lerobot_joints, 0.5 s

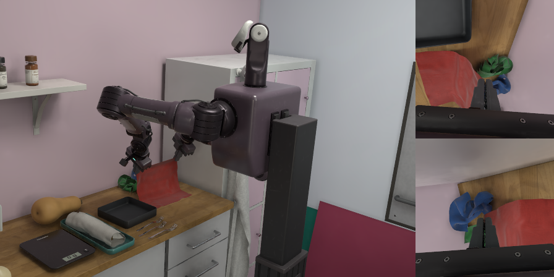R joints 12 9 -6 101 -11 -82 -64, 597 -216 1035, 51 -8 -85, -85 10 -52, 2. L joints 97 26 -124 94 -27 -15 63, 597 29 1033, 50 -34 -79, 86 7 51, 2. Torso joints 883. Base. Camera -760 1257 1708, 60 -75 -27, -77 -64 6
{"right_j1.pos": 12.1, "right_j2.pos": 8.5, "right_j3.pos": -6.3, "right_j4.pos": 101.4, "right_j5.pos": -11.2, "right_j6.pos": -82.0, "right_j7.pos": -64.2, "right_grip.pos": 2, "left_j1.pos": 97.4, "left_j2.pos": 25.8, "left_j3.pos": -123.8, "left_j4.pos": 93.8, "left_j5.pos": -27.4, "left_j6.pos": -15.4, "left_j7.pos": 62.5, "left_grip.pos": 1, "t1.pos": 883.2, "forward.pos": 0.0, "left.pos": 0.0, "turn_left.pos": 0.0}

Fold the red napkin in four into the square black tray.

{"right_j1.pos": 13.8, "right_j2.pos": 8.9, "right_j3.pos": -6.8, "right_j4.pos": 97.5, "right_j5.pos": -10.4, "right_j6.pos": -80.2, "right_j7.pos": -65.4, "right_grip.pos": 3, "left_j1.pos": 95.5, "left_j2.pos": 23.8, "left_j3.pos": -123.5, "left_j4.pos": 89.9, "left_j5.pos": -27.0, "left_j6.pos": -14.6, "left_j7.pos": 61.6, "left_grip.pos": 2, "t1.pos": 882.5, "forward.pos": -0.5, "left.pos": 0.5, "turn_left.pos": -0.1}
